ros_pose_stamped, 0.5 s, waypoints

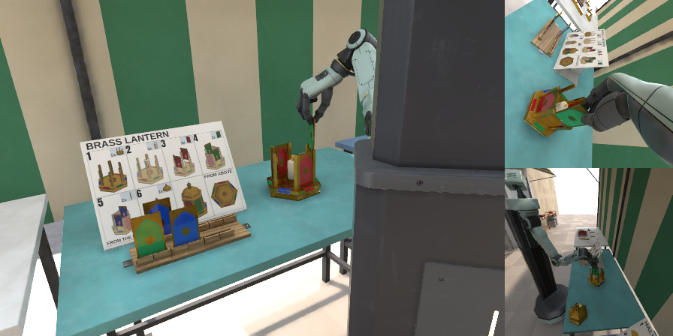R 596 254 1035, 32 17 -93, -39 92 3, 0, tips 20 47 149, 31 66 150, 9 65 150, -13 51 68. Base. Camera -468 139 1240, 90 28 -33, 28 -96 -6
pose: {position: {x: 0.5958, y: 0.2542, z: 1.0355}, orientation: {x: -0.195, y: 0.964, z: 0.052, w: 0.176}}
gripper: {position: 0.0000}
thumb: {thumb_x: 0.0199, thumb_y: 0.0466, thumb_z: 0.1486}
index: {index_x: 0.0309, index_y: 0.0657, index_z: 0.1496}
middle: {middle_x: 0.0085, middle_y: 0.0646, middle_z: 0.1497}
ring: {ring_x: -0.0134, ring_y: 0.0514, ring_z: 0.0677}
base: {forward: 0.0000, left: 0.0000, turn_left: 0.000}

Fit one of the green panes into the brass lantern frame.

pose: {position: {x: 0.6039, y: 0.2607, z: 0.9754}, orientation: {x: -0.193, y: 0.971, z: 0.035, w: 0.136}}
thumb: {thumb_x: 0.0209, thumb_y: 0.0574, thumb_z: 0.1453}
index: {index_x: 0.0301, index_y: 0.0615, index_z: 0.1485}
middle: {middle_x: 0.0079, middle_y: 0.0591, middle_z: 0.1471}
ring: {ring_x: -0.0133, ring_y: 0.0506, ring_z: 0.0681}
base: {forward: 0.0002, left: 0.0000, turn_left: 0.000}
